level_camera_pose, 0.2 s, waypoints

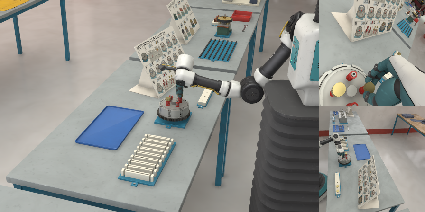R 106 924 1879, -1 100 -1, 4 1 100, 16, tips 15 29 124, 24 59 125, 6 61 126, -10 42 56, -22 41 51. Base. Camera 1054, 0 47 88, 100 -1 0
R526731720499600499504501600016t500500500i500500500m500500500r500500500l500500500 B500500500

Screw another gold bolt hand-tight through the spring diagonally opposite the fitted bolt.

R527731719500600500541500591001t502519494i498490497m499487494r500502499l500500499
